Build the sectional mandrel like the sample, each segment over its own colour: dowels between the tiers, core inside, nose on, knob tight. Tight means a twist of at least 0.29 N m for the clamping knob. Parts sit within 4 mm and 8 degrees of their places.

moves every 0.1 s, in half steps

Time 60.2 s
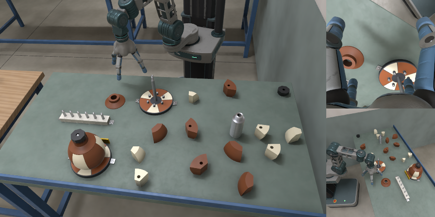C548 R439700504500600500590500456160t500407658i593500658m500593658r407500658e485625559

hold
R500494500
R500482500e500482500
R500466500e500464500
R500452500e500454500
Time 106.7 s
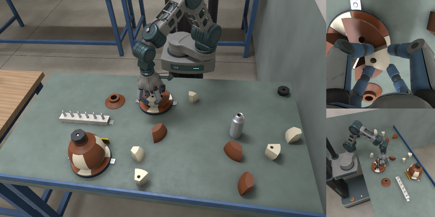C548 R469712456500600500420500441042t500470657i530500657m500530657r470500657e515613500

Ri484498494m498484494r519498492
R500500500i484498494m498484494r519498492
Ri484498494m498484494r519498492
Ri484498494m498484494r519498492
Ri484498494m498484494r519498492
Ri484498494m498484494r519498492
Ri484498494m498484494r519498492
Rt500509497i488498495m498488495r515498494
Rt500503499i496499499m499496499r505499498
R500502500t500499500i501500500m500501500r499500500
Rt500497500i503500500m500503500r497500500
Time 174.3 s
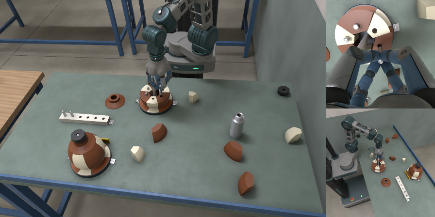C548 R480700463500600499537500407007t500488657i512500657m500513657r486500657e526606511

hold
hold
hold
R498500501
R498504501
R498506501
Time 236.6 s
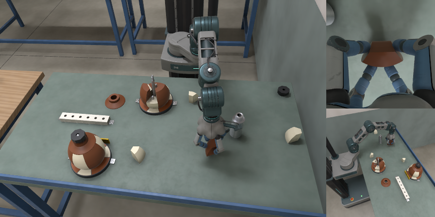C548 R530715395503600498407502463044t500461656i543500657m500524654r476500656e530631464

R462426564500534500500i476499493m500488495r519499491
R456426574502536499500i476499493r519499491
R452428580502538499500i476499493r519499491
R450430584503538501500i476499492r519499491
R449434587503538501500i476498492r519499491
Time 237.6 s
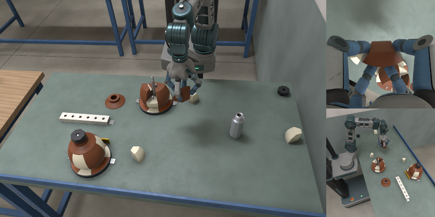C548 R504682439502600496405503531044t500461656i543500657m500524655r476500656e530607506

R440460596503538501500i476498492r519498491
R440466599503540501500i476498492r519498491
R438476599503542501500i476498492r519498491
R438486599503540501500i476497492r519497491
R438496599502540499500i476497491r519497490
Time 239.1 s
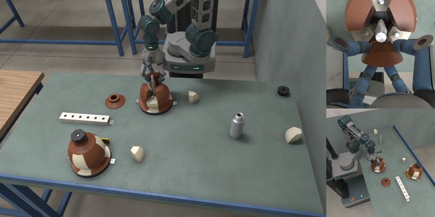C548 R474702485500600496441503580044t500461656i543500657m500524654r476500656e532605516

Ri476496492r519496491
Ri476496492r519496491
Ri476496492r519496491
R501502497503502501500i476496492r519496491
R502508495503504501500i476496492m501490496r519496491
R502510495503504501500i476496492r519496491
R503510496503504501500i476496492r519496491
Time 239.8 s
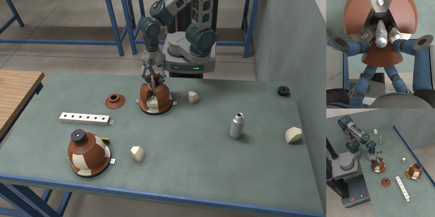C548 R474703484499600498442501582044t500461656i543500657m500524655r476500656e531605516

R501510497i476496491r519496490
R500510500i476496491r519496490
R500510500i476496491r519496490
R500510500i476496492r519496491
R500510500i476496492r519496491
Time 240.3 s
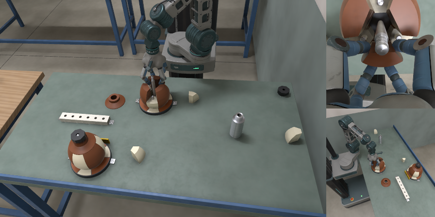C548 R474706484499600499443500582044t500461656i543500657m500524655r476500656e529605515

R500510500i476495492r519496490
R500510500i476495492r519496490
R500510500i476495492r519495490
Ri476495492m501490496r519495490
R500498500i476495492r519495490
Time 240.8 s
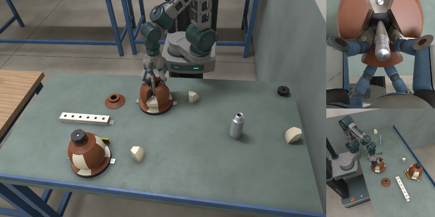C548 R474708484499600499443500582044t500461656i543500657m500524655r476500656e529605515

Rt500513496i476495492m501491496r519495490
Ri476495492m501491496r519495490
Ri476495491m501491496r519495490
Ri476495491m501491496r519495490
Ri476495491m501491496r519495490
R500500500t500507498i486497496m500495498r511497495
R500502500t500501500i499500500m500499500r501500500
Rt500498500i502500500m500502500r498500500
Rt500496500i504500500m500504500r496500500
R500500500t500491500i508500500m500515501r486500500
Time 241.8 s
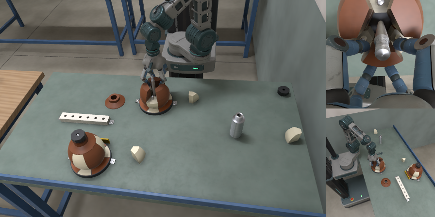C548 R474708484499600499443500582048t500459656i546500657m500526655r474500657e529605515

Rt500490501i509500500m500523502r476500500
R500490500t500495501i505500501m500519502r481500501
R500478500t500498501i503500501m500510501r489500500
R502462504
R507444512t500501500i500500501
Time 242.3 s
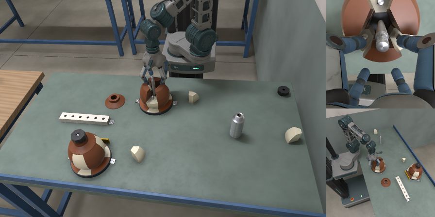C548 R474703484499600499443500582077t500451657i553500658m500547657r453500657e531605516

R522430515t500502500i496500500
R547424511i494500500
R574428499501494497500t500505500i490500499m500496500r504500500
R593442482501484497500t500505500i494500499
R602458466502474499500t500505500i494500500
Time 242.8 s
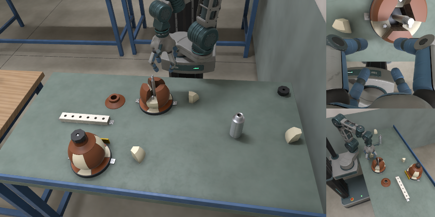C548 R489685485499600498439501579070t500455657i545500657m500544657r455500657e547607528

R607474454502470499500t500504500i495500500m500496500r504500500
R608484448501468497500t500502500i497500500m500498500
R607492445501468497500t500507498i490500497m500490498r510500498
R606496443501468497500t500502500i497500500m500498500r502500500
R605502441501466497500t500507499i490500498m500491498r509500498
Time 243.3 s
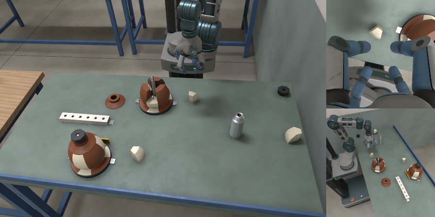C548 R517681471499600500419500559056t500462656i537500656m500537656r462500656e545606537

R604506440501466497500t500497501i504500501m500504501r497500501
R604510440499466498500i504500501
R603514438499468498500m500505502
R603516438499468498500
R602518436499466498500
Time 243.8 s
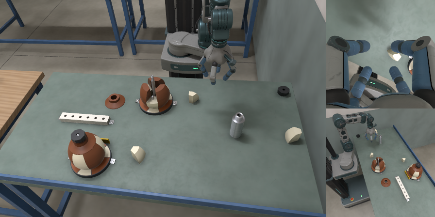C548 R544683455499600501405499532062t500460657i540500657m500540657r460500657e543605525

R602520436498466496500e524512430
R602524436498466496500
R600526437498466496500
R597528436495466496500
R597530436493464495500
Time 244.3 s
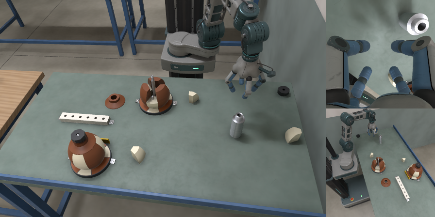C548 R571689438500600500400500501062t500460657i540500657m500540658r460500657e550610506

R598532438490464494500
R597536436489464492500
R595538435489464492500
R595540435487464493500
R594542438485464492500
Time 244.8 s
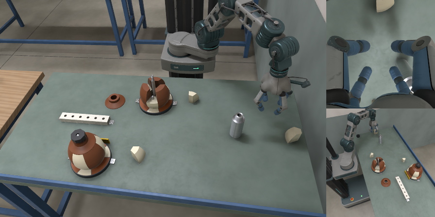C548 R596698421506600493405503468062t500460657i540500657m500540658r460500657e561620489

R589542443486464494500
R580540446486464496500
R567540452486468496500
R551536464489474497500
R533528477492480498500
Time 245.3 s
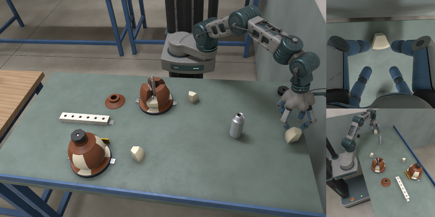C548 R616708409512598485419501442062t500460657i540500657m500540658r460500657e569634478

R520520487495486498500
hold
R501502497
hold
hold
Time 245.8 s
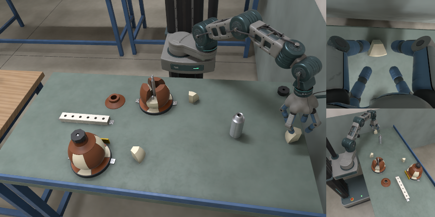C548 R619711407513598484423500437062t500460657i540500657m500540658r460500657e570637477

R500514500
R497528499500502500500
R496542500
R496548500500502500500e507516501
R496552500
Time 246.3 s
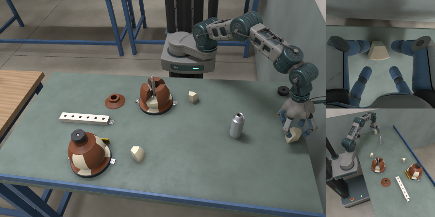C548 R618719407513598484422500438062t500460657i540500657m500540658r460500657e571639476

R500548500
R500536500
R498526501
hold
R500504500
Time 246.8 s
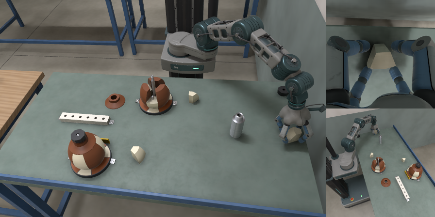C548 R618728407513598484422500438062t500460657i540500657m500540658r460500657e572642475

hold
Rt500505500i495500500m500494499r504500500
hold
Rt500505500m500495500r504500500
Rt500505500i495500500m500496500r504500500
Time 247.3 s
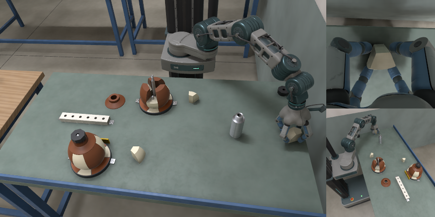C548 R618728407513598484422500438051t500465657i535500657m500535657r464500657e572642475

Rt500505500i496500500m500496500r504500500
Rt500505500i496500500m500495500r504500500
Rt500505500i495500500m500496500r504500500
Rt500499500m500501500r499500500
Rt500503499i496500499m500496499r504500499
Rt500507497i491500496m500490496r510500496
Rt500511496i486500494m500484494r516500494
Ri485500494
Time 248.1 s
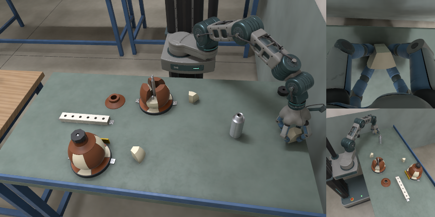C548 R618728407513598484422500438041t500470657i530500657m500530657r468500657e572642475

Ri486500494
hold
hold
R499490503
R495482507
R484478517
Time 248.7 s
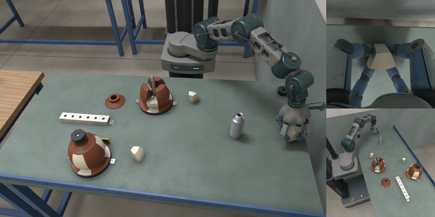C548 R617726408513598484422500438041t500470657i530500657m500530657r469500656e572641476

R474478532
R465482544
R460490551
R463504545
R472518533
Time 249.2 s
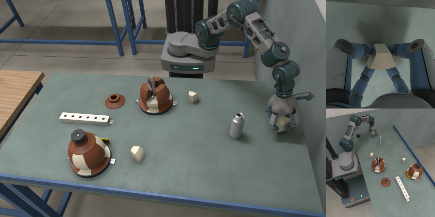C548 R608724419513598483422500438041t500470657i530500657m500530657r469500656e568628485

R485524519
R495520507
R500512500
hold
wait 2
R498500501t500505498i493500497m500493497r506500498
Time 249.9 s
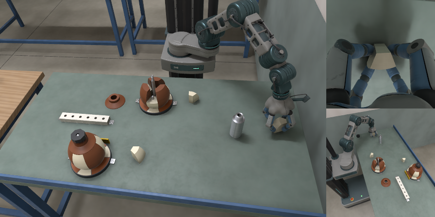C548 R607728420513598484422500438041t500470657i530500657m500530657r469500656e568628486

R498502501t500501500i501500500m500501500r499500500
Rt500498500i502500500m500502500r498500500
R500500500t500496500i504500500m500504500r496500500
R500498500t500496500r496500500
R500494500m500503500
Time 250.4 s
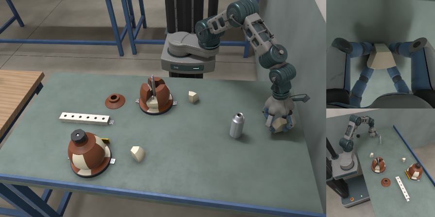C548 R607728420513598484422500438049t500466657i534500657m500534657r465500657e568628486

R500484500t500498500i502500500m500502500r499500500
R500470500t500498500m500502500
R500454500
R498446501r500500501
R500452500i501500500
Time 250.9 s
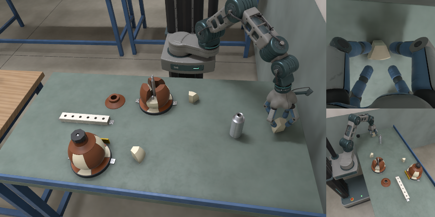C548 R607717421513598484422500438054t500464657i536500657m500536657r464500657e566625488

R500464500
R499480498
R500494500
hold
hold
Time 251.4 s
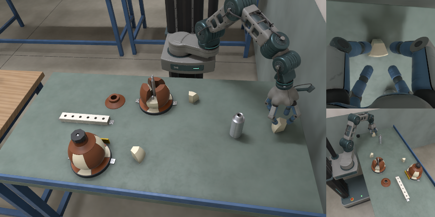C548 R607714421513598484422500438054t500464657i537500657m500536657r464500658e565623489

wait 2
Rt500497501i505500502m500503501r495500501
Rt500483505i522500504m500517505r481500504
Rt500465505i555500500m500537505r446500500
Rt500454500i568500489m500548501r431500490
Rt500460495i560500482m500542496r433500477
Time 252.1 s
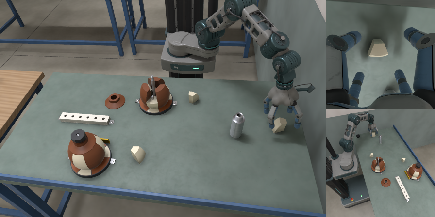C548 R607714421513598484422500438119t500430663i583500660m500568663r419500661e565623489

Ri540500480r464500483
Ri519500488
Ri510500492r491500492
Ri505500495
R500498500500498500500t500512500m500489500r494500495
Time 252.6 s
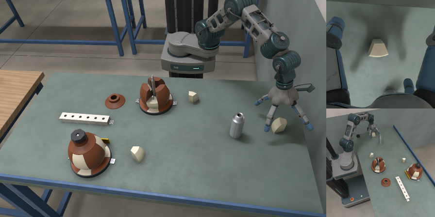C548 R607714421513598484422500438160t500407657i622500640m500593658r379500640e565623489

R500494500501492502500
R499490498502482504500t500511500m500489500
R501490497504472503500t500511499m500490499
R501494497505462504500t500511500m500490499
R502496499506452506500t500511500m500490500
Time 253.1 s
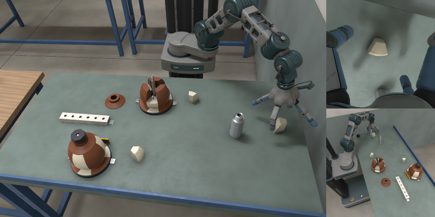C548 R607712420513598489436499423131t500426657i624500638m500576658r376500638e564624487

R504498498507446508500t500512500m500489500e506522477
R505498497505444509500t500512500m500488500
R506502499504450507500t500512500m500489500
R504504498504458507500t500512500m500489500
R499504498501470506500t500512500m500489500
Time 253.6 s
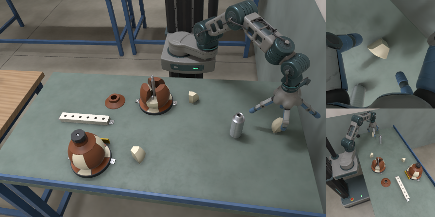C548 R608712420509600498478500402097t500444658i624500638m500560658r376500638e566629481

R502504499500480504500t500512500m500488500
R501504502501488502500t500512500m500488500
Rt500512500m500488500
Rt500507500m500487500
R500498500t500505500m500488500
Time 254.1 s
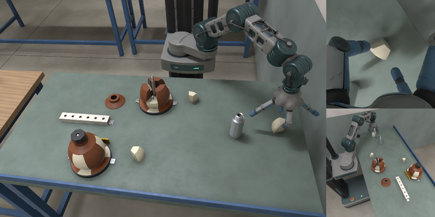C548 R609713420507600499489500401062t500462658i624500638m500543658r376500638e566631480

Rt500503499m500496499
Rt500508498i498500502m500492497r504500503
R500510500t500502500i499500500m500496499r501500500
R502524499t500504499i498500502m500490498r503500503
R502532499t500498501i501500499m500503501r498500498
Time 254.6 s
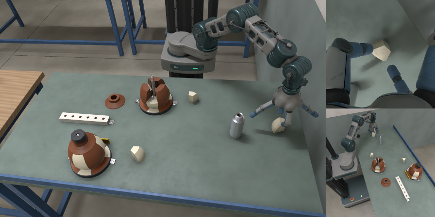C548 R609715420507600499488500401046t500468657i623500639m500532656r378500639e567631479

R500530500m500502502
R498520501m500504502
hold
Rt500499500
Rt500501500m500498500
Rt500505500m500494499
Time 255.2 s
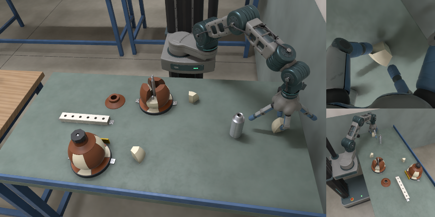C548 R609720420507600499488500401048t500467657i624500638m500534658r376500638e567633478

hold
Rt500505500m500494500
Rt500505500m500495500
Rt500502500m500496500
Rt500502499m500497498
Rt500505497i498500502m500491496r503500502
Rt500509496i494500505m500487494r507500506
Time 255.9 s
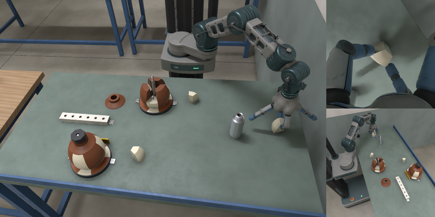C548 R609720420507600499488500401037t500472657i624500639m500528657r376500639e567633478

Ri493500506m500487494
Ri493500506m500486495r507500505
Rt500508497i493500505r507500505
Ri493500505m500486495r507500505
Rt500509497i493500505m500486494r507500505
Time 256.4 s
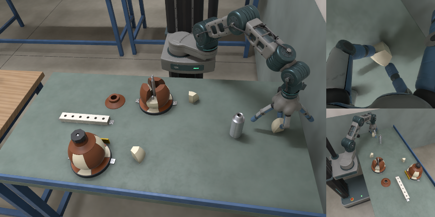C548 R609720420507600499488500401035t500473657i613500647m500527657r387500647e567633478

R498492501i493500505r507500505
R497478504498502501500i493500505r507500504
R486464512498504501500i495500503r507500504
R470456525500506500500i499500500r507500504
R452450537500508500500i502500499r507500504
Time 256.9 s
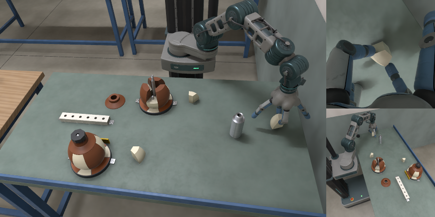C548 R606713422507600498486499401035t500473657i605500653m500527657r397500653e565627482

R436448550500510500500i499500500r506500503
R423448560500510500500
R415450562503512501500i499500501
R411454562503512501500i497500502
R407458559503512501500
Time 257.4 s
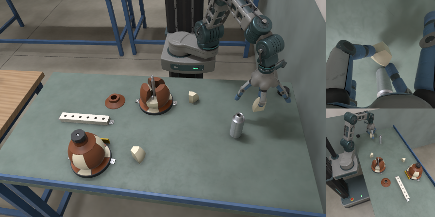C548 R586700437508600497476499403035t500473657i605500653m500527657r403500656e553611501

R403460559501510502500i501500499
R401462556502510504500e463478579
R400464554504512503500i501500499e471484577
R400466554503512501500i498500501
R397468553501510502500
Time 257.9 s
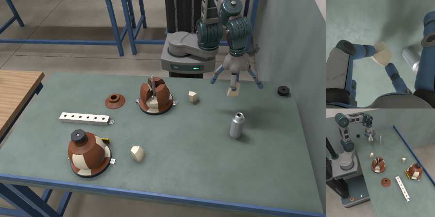C548 R560690453507600496466499406035t500473657i604500653m500527657r403500656e543605523

R395470550501510502500i496500502
R394472548504512503500
R392476545504512503500
R391478543503510501500i497500501
R389478542503510501500
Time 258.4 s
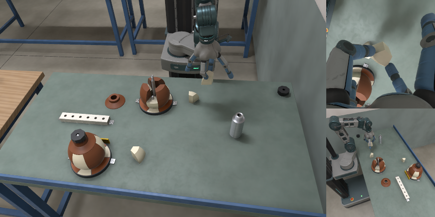C548 R532684465507600496457499410035t500473657i600500655m500527657r403500656e542607537

R388480540501512502500
R387484538502512504500
R386486537504510503500
R384490533503510501500
R382492530503512501500
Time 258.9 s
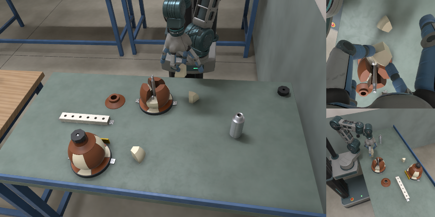C548 R502680475506600495449499414035t500473657i598500655m500527657r403500656e546610530

R383496527503512501500
R384502524501512502500
R382508521501512502500
R385516514501510502500
R390530507501508502500
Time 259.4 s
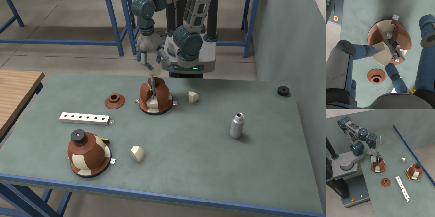C548 R472682481506600495440500420035t500473657i598500655m500527657r403500656e531608516

R415542498501506502500
R449552489
R479550486
R499540489i499500500m500485494
R507526492
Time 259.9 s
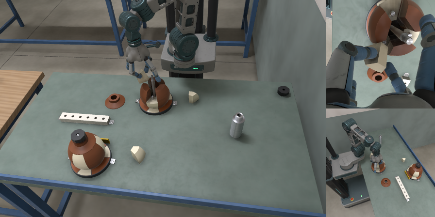C548 R460694480506600496438500421021t500479655i598500655m500520654r403500656e517605512

Rt500504499m500492497
Rt500504499m500496499
hold
Rt500497504i527500482m500507506r473500482
Rt500496504m500507506
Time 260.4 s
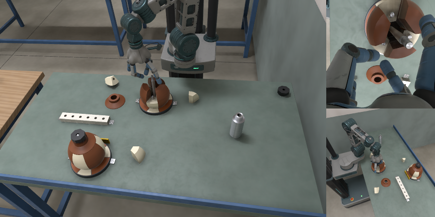C548 R460695479505600495438500421009t500484654i602500653m500512652r398500654e518605512

Rt500498503i522500485m500505505
Rt500503501m500500502
Rt500504500m500497501
Rt500505500m500496500
Rt500505500m500495500
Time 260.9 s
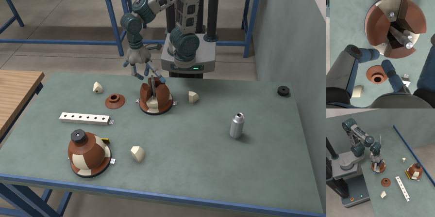C548 R460695479505600495438500421011t500485657i624500638m500515657r376500638e518605512

Rt500505500m500495500
Rt500505500m500495500
Rt500505500m500495500
R498498501t500505500m500495500
R490488503t500503498i499500501m500495497r501500501
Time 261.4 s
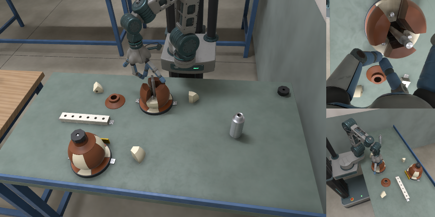C548 R460695479505600495438500421000t500492658i624500638m500509658r376500638e518605512

R479478507t500507496i494500505m500489494r505500504
R464468513502504499500t500504498i493500506m500494497r507500506
R446462518504506498500i493500505r506500505
R426458524505510497500i494500505r507500505
R411462530507514496500t500502499m500496498
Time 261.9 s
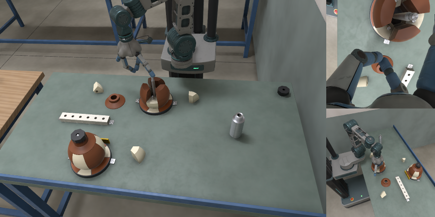C548 R449686483506600497435502424000t500493658i616500644m500508658r383500644e510605510

R400472534509518495500t500494500i501500500m500504499r499500500
R392486536511520494500t500482500i506500495m500517500r493500494
R389502535511520494500t500475501i509500492m500523500r490500492
R391516534511520494500t500482500m500520500
R394532535511520494500m500511500
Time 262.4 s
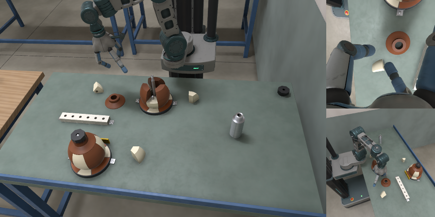C548 R421683493512599505423513438038t500470658i622500640m500527658r377500640e482606506

R398546534509520495500
R405560531508518493500
R413568529508518493500
R423578526507518496500
R434580522505516497500
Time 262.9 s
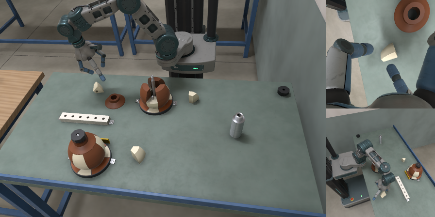C548 R397699501521597509415523453044t500468658i624500638m500531658r376500638e452616506

R450574518505512497500
R465564512504508498500
R480548506502506499500
R492532502
R497516499
